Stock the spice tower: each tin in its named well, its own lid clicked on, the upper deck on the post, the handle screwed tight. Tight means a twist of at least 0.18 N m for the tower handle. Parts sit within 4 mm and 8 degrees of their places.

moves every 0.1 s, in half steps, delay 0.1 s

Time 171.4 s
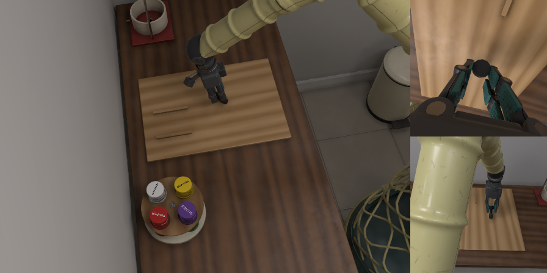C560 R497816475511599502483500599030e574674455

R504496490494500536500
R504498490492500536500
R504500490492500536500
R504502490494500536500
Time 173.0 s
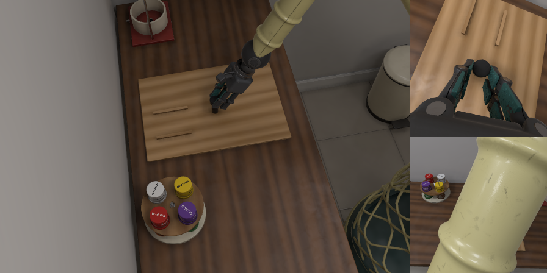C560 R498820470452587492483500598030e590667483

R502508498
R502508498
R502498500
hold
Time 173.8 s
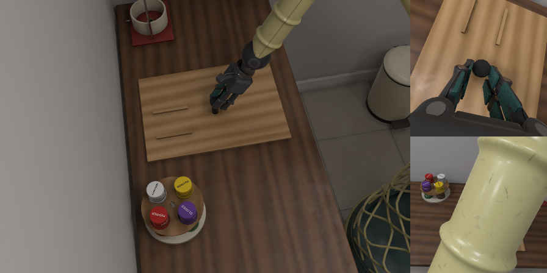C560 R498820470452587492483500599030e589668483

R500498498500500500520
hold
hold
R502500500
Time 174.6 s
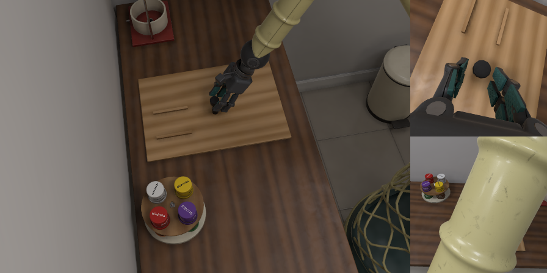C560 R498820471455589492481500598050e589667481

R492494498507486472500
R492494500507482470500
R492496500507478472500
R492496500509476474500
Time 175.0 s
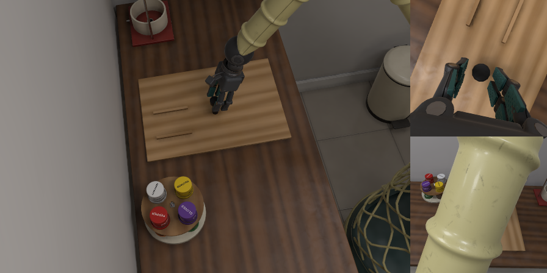C560 R496819470475597492468500595050e585668475

R492498500511476476500
R490498498511476476500
R492498496511474478500
R494498498509478482500
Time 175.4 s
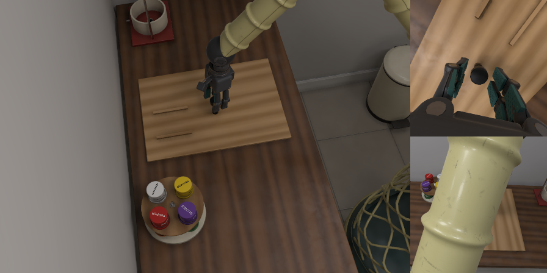C560 R494819470494600497451500587050e579672469

R496500498507484488500
R498500498504490494500
hold
hold
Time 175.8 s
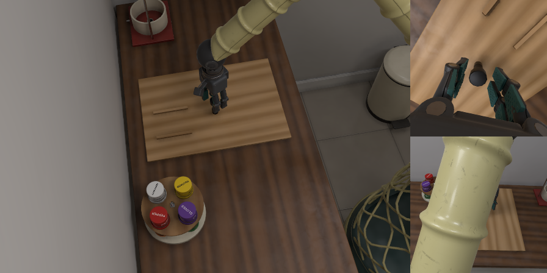C560 R494819470500600500444500583050e577673467

R500498498500500500465
R500498498
hold
hold
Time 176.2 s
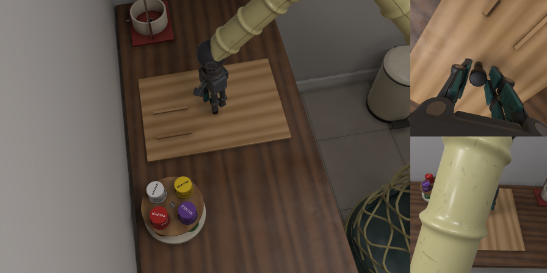C560 R494819470500600500444500583029e577673466

R502498500
R500482496
R496462490500498500500
R491448472500486500500
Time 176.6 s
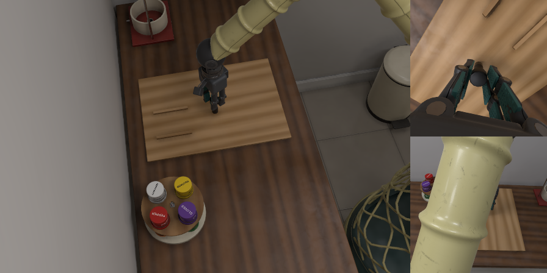C560 R494817469500600500443500582029e577673466

R486446455500472500500
R479454441502466500500
R477466435500464500500
R475472431500462500500
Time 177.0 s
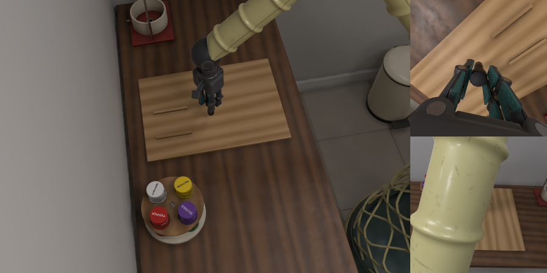C560 R489805457500600501425499566029e581669464

R475474429500462500500
R475478427500464500500
R473478427498464500500
R475478429498462500500
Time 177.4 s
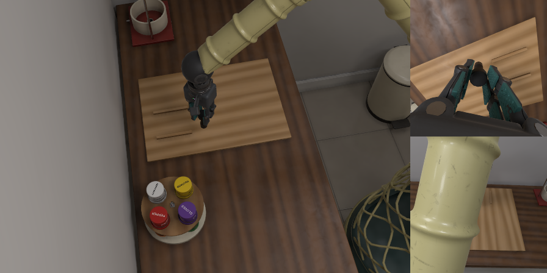C560 R484800441500600501410500543029e578671461

R475478429500464500500
R475478427500464500500
R475478427500462500500
R475478429498462500500
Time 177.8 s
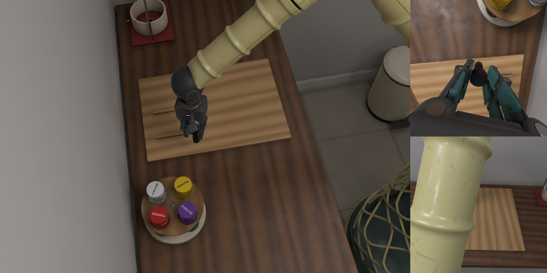C560 R479796428500600501402500519029e576673458

R475476429498464500500
R475478429500464500500
R475478427500464500500
R475478427498464500500
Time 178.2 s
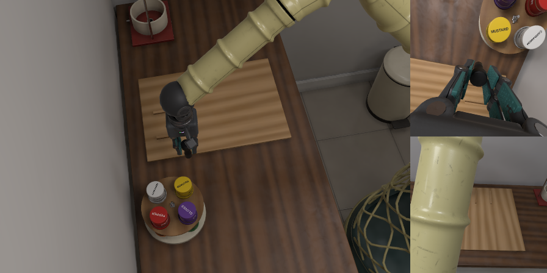C560 R473791412500600501400500491029e572676453

R475478429498464500500
R473478429500462502500
R473478427500462502500
R475484425500464500500
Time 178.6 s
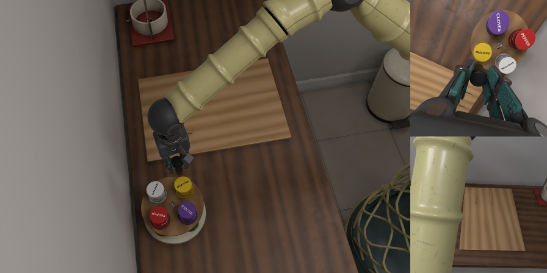C560 R467786394500600501408500460029e565683446

R475492427498464500500
R479516437498468500500
R484540451500474500500
R489552471500484502500
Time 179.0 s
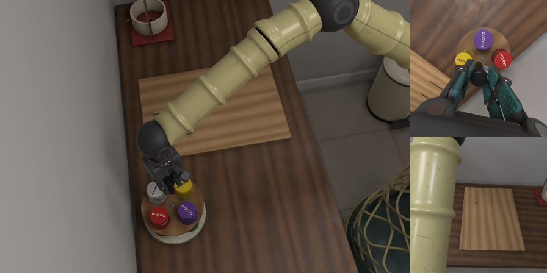C560 R462789381501600501421501439029e559691438

R496552490
R502532500498498500500
R502510502
hold
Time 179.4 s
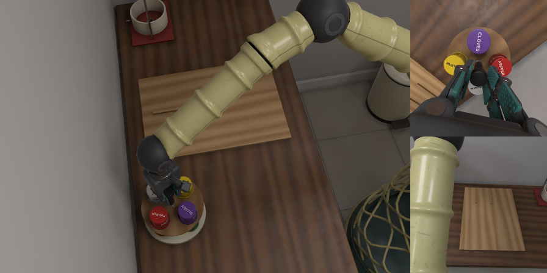C560 R461796379500600500423500437029e557694437

hold
R502500498
R502504498
R504508496
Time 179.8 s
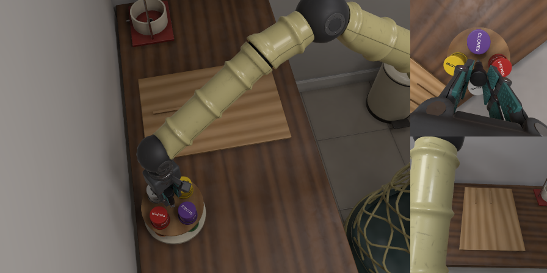C560 R461797379500600500423500437029e557694437

R504508498
R502506500
R500506500
R500510500
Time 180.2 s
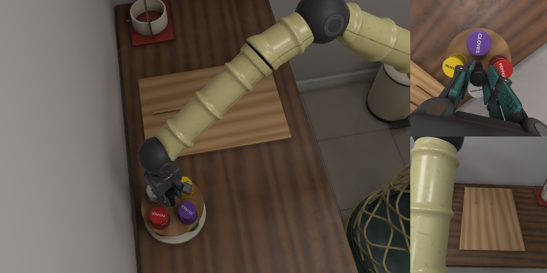C560 R462798379500600500423500437029e556695437

R502512498
R502510498
R500508500
R500510500
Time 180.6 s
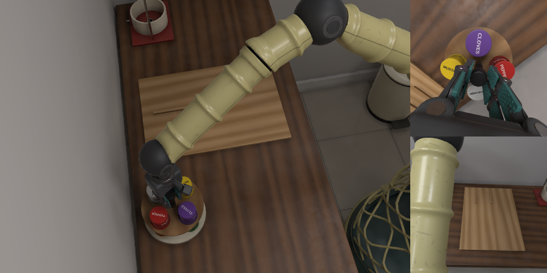C560 R462801379500600500423500437029e556695436

R500510500
R500500500
R500500498
hold
hold
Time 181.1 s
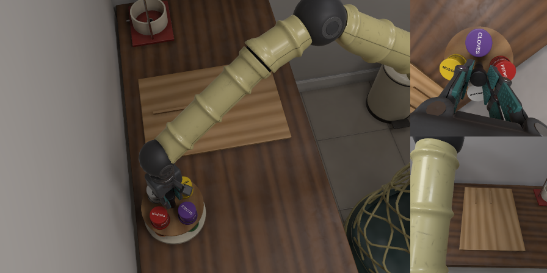C560 R462801379500600500423500437029e556696436

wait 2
R502500498500546500500
R502500498500594502500
R502500498502610502500
R502500498502610500500
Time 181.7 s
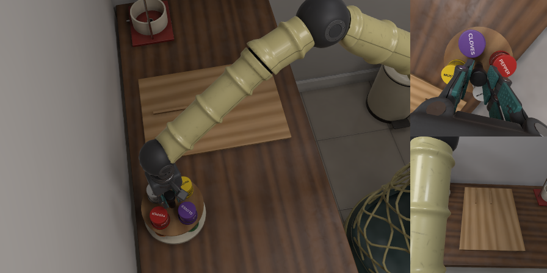C560 R462801379500600500403500477029e559693429

R502500498502610500500
R502500498502610500500
R502500498502610500500
R502500500502610500500
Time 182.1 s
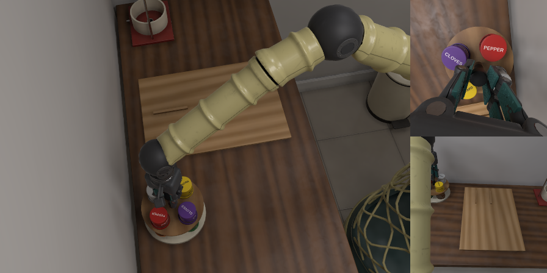C560 R462802379500600499417500556029e563691418

R502500500502610500500
R502500500502610500500
R502500500502610500500
R502500500504610500500
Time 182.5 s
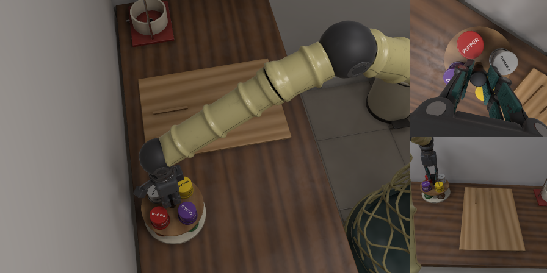C560 R462802379500600499486501599029e567691405

R502500500504610500500
R502500500502610500500
R502500500502610500500
R502500500502610500500
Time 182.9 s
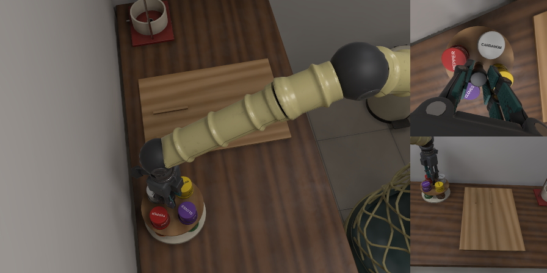C560 R462802379500600499564501576029e571694393

R502500500504610500500
R502500500504610498500
R502500500502610500500
R502500500502610500500e512532449
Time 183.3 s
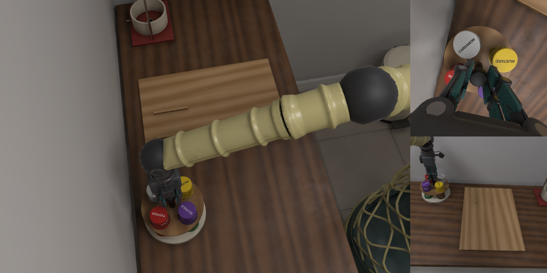C560 R462802379500600500600500504029e574699382

R502500500502610500500
R502500500502602500500
R502500500502564500500
R502500500502522500500
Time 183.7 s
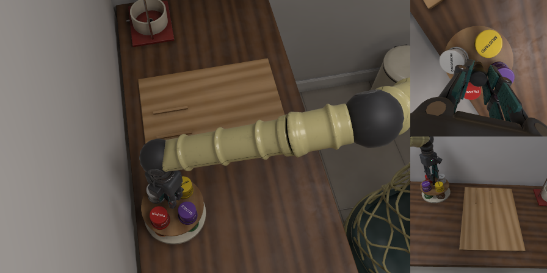C560 R462802379500600500578500438029e576703375

hold
hold
R502500500500500500515
R502500500500500500514
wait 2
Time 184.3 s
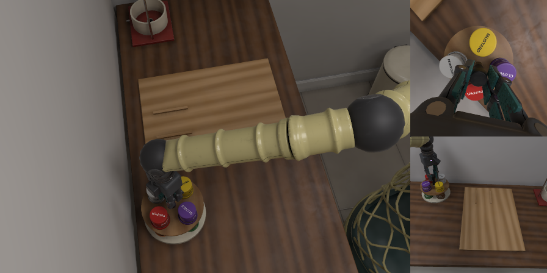C560 R462802379500600500571500430029e576704374

hold
hold
hold
hold
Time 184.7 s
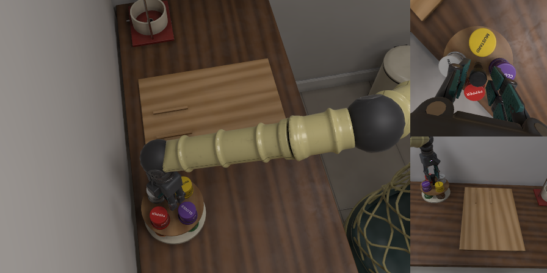C560 R462802379500600500571500430043e576704374

R500500500500474500500e493484522
R500500500500430500500e488468547
R500498502500402500500
R500498500500394498500
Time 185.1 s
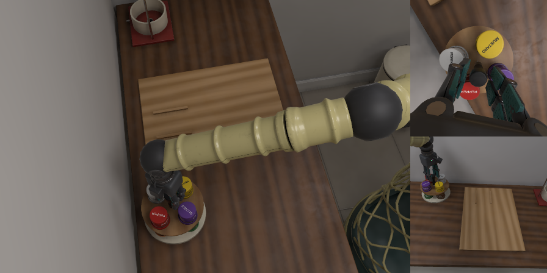C560 R462802379499600500594501467043e574699381

R500498498500390498500
R500500498500390500500
R500498502500392500500
R502498500500392498500
